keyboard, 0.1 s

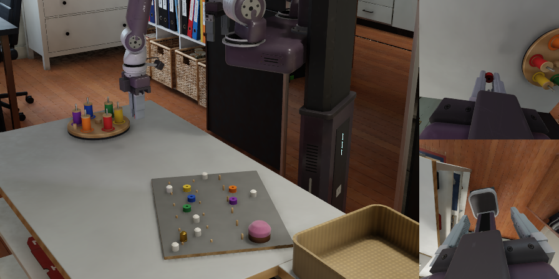R 24 571 2294, 0 100 0, 50 0 86, 94. L -220 679 1783, 0 100 -1, -53 1 85, 18. Base. Camera 789, 0 39 92, 100 1 0

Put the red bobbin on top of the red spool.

L> a18 r3 w16 e2 x18
